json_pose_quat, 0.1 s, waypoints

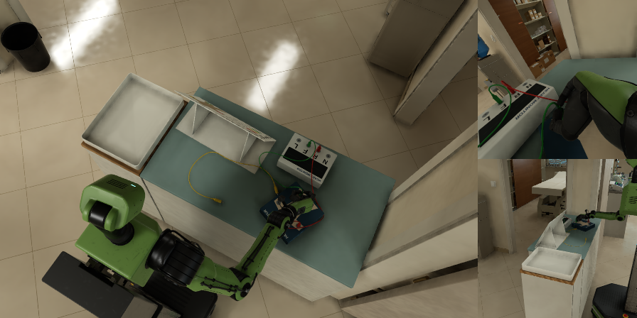R 601 -369 901, 73 35 -59, 42 -91 -1, 1, tips 18 36 105, 19 59 107, 7 44 70, -10 41 62. Base. Camera -32 -364 2526, 35 16 -92, 49 -87 3
{"arm": {"position": [0.601, -0.369, 0.901], "rotation": [0.103, -0.872, -0.191, -0.439], "gripper": 0.001, "thumb": [0.018, 0.036, 0.105], "index": [0.019, 0.059, 0.107], "middle": [0.007, 0.044, 0.070], "ring": [-0.010, 0.041, 0.062]}, "base": [0.000, 0.000, 0.000]}

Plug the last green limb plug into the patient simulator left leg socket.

{"arm": {"position": [0.602, -0.370, 0.900], "rotation": [0.100, -0.870, -0.191, -0.443], "gripper": 0.013, "thumb": [0.017, 0.028, 0.107], "index": [0.017, 0.067, 0.108], "middle": [0.006, 0.043, 0.075], "ring": [-0.010, 0.040, 0.065]}}
